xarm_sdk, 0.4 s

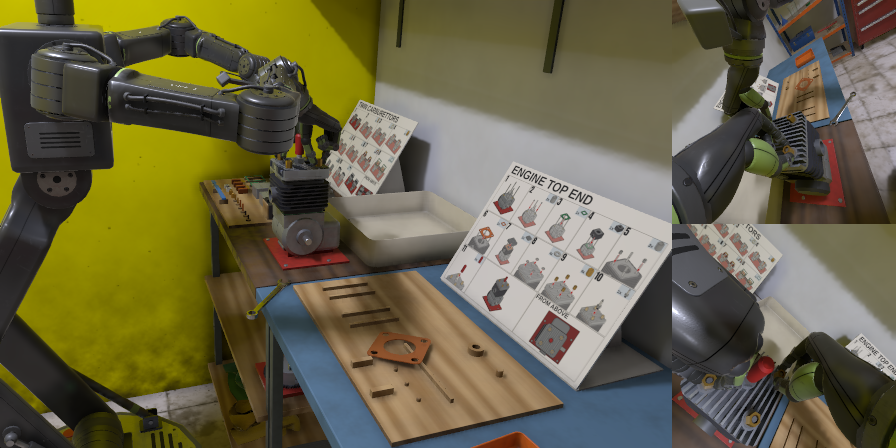R 530 -32 239, 6 7 -100, 97 23 7, 1, tips 15 36 124, 16 59 126, 7 44 71, -10 40 63, -21 39 57. L 460 41 240, 2 -18 -98, -36 92 -17, 0, tips 15 -36 124, 16 -60 125, 6 -44 72, -10 -40 63, -21 -39 57. Base. Camera 113 -1225 559, 34 87 -35, 94 -35 4
right.set_servo_cartesian([530.2, -32.0, 239.5, 176.0, -3.1, 103.3])
right.set_gripper_position(6)
right.move_thumb(15.4, 35.8, 123.9)
right.move_index(15.7, 58.8, 125.7)
right.move_middle(6.5, 44.1, 71.5)
right.move_ring(-9.7, 40.0, 63.4)
right.move_little(-21.0, 39.1, 56.9)
left.set_servo_cartesian([460.4, 41.0, 240.3, -170.1, -2.8, -158.9])
left.set_gripper_position(1)
left.move_thumb(14.8, -36.5, 123.9)
left.move_index(15.6, -59.5, 125.2)
left.move_middle(6.0, -43.6, 71.8)
left.move_ring(-9.5, -40.4, 63.5)
left.move_little(-20.8, -39.0, 57.3)
base.move(0.0, 0.0, 0.0)

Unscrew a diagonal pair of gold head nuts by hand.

right.set_servo_cartesian([530.6, -32.2, 239.4, 175.7, -2.8, 120.7])
right.set_gripper_position(0)
right.move_thumb(16.2, 47.6, 120.0)
right.move_index(18.6, 44.4, 120.8)
right.move_middle(6.5, 44.1, 66.8)
right.move_ring(-9.7, 40.2, 58.8)
right.move_little(-20.9, 39.3, 54.2)
left.set_servo_cartesian([460.0, 41.3, 240.3, -171.7, -2.8, -140.2])
left.move_thumb(16.8, -48.5, 119.9)
left.move_index(17.4, -46.6, 120.8)
left.move_middle(6.1, -43.8, 67.1)
left.move_ring(-9.4, -40.3, 58.7)
left.move_little(-19.8, -39.0, 54.3)
